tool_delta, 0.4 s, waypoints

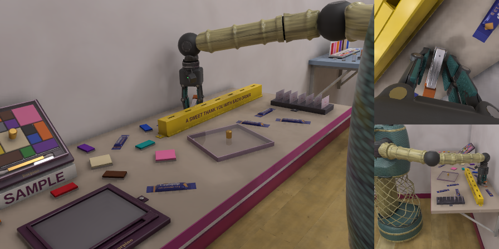R 4 368 1178, 0 100 0, -97 0 25, 38. Base. Camera 388, -2 35 94, 100 5 0

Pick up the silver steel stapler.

R500500500500500500478
